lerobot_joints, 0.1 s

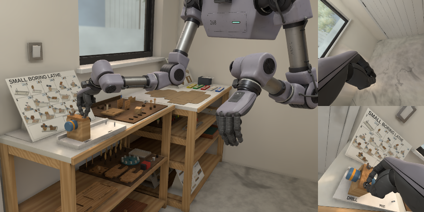R joints 19 -5 73 -42 -84 79, 532 -333 141, 1 -2 -100, 24 -97 2, 0, tips 14 38 123, 21 55 124, 5 44 72, -11 40 64, -27 38 58. L joints -20 10 135 0 -80 0, 345 322 213, -3 16 -99, -100 5 4, 0, tips 15 -41 124, 21 -51 125, 5 -50 125, -11 -51 122, -29 -52 109. Torso joints 787. Base. Camera 926 833 493, -54 -81 -25, -84 54 4
{"right_j1.pos": 18.9, "right_j2.pos": -5.2, "right_j3.pos": 73.0, "right_j4.pos": -42.4, "right_j5.pos": -83.5, "right_j6.pos": 79.2, "right_grip.pos": 0, "right_thumb_x.pos": 14.5, "right_thumb_y.pos": 38.1, "right_thumb_z.pos": 122.6, "right_index_x.pos": 21.2, "right_index_y.pos": 55.5, "right_index_z.pos": 123.9, "right_middle_x.pos": 5.0, "right_middle_y.pos": 43.8, "right_middle_z.pos": 71.6, "right_ring_x.pos": -11.3, "right_ring_y.pos": 39.9, "right_ring_z.pos": 63.5, "right_little_x.pos": -27.1, "right_little_y.pos": 37.7, "right_little_z.pos": 57.9, "left_j1.pos": -20.1, "left_j2.pos": 10.1, "left_j3.pos": 135.2, "left_j4.pos": 0.1, "left_j5.pos": -80.0, "left_j6.pos": 0.1, "left_grip.pos": 0, "left_thumb_x.pos": 14.7, "left_thumb_y.pos": -41.2, "left_thumb_z.pos": 123.7, "left_index_x.pos": 20.8, "left_index_y.pos": -51.5, "left_index_z.pos": 125.4, "left_middle_x.pos": 5.0, "left_middle_y.pos": -49.8, "left_middle_z.pos": 125.0, "left_ring_x.pos": -11.1, "left_ring_y.pos": -50.8, "left_ring_z.pos": 121.8, "left_little_x.pos": -29.1, "left_little_y.pos": -52.0, "left_little_z.pos": 109.4, "t1.pos": 786.8, "forward.pos": 0.0, "left.pos": 0.0, "turn_left.pos": 0.0}

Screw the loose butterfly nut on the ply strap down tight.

{"right_j1.pos": 22.1, "right_j2.pos": -5.7, "right_j3.pos": 68.0, "right_j4.pos": -43.6, "right_j5.pos": -88.7, "right_j6.pos": 88.6, "right_grip.pos": 0, "right_thumb_x.pos": 15.4, "right_thumb_y.pos": 39.1, "right_thumb_z.pos": 122.6, "right_index_x.pos": 21.2, "right_index_y.pos": 54.5, "right_index_z.pos": 123.9, "right_middle_x.pos": 5.0, "right_middle_y.pos": 43.8, "right_middle_z.pos": 68.6, "right_ring_x.pos": -11.3, "right_ring_y.pos": 39.9, "right_ring_z.pos": 60.5, "right_little_x.pos": -27.1, "right_little_y.pos": 37.7, "right_little_z.pos": 56.0, "left_j1.pos": -20.1, "left_j2.pos": 10.1, "left_j3.pos": 135.2, "left_j4.pos": 0.1, "left_j5.pos": -80.0, "left_j6.pos": 0.1, "left_grip.pos": 0, "left_thumb_x.pos": 15.2, "left_thumb_y.pos": -44.5, "left_thumb_z.pos": 122.2, "left_index_x.pos": 20.8, "left_index_y.pos": -48.7, "left_index_z.pos": 124.5, "left_middle_x.pos": 5.0, "left_middle_y.pos": -49.0, "left_middle_z.pos": 124.6, "left_ring_x.pos": -11.4, "left_ring_y.pos": -50.7, "left_ring_z.pos": 121.8, "left_little_x.pos": -29.1, "left_little_y.pos": -51.9, "left_little_z.pos": 109.4, "t1.pos": 786.8, "forward.pos": -0.1, "left.pos": -0.2, "turn_left.pos": 0.0}
